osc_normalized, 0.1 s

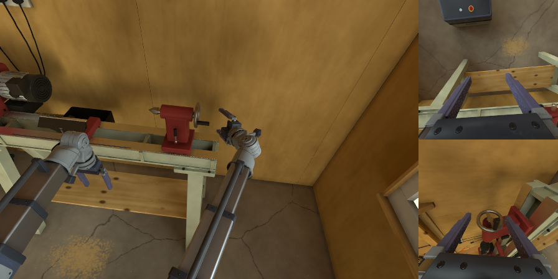R 886 -266 1079, 84 42 -33, -37 0 -93, 80. L 622 170 920, 0 0 -100, 0 100 0, 80. Camera 190 -264 1678, 70 4 -71, 11 -99 5

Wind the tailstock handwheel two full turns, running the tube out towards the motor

[0.001, 0.002, -0.023, 0.000, 0.000, 0.000, -1.00, 0.003, -0.001, -0.021, 0.000, 0.000, 0.000, -1.00]
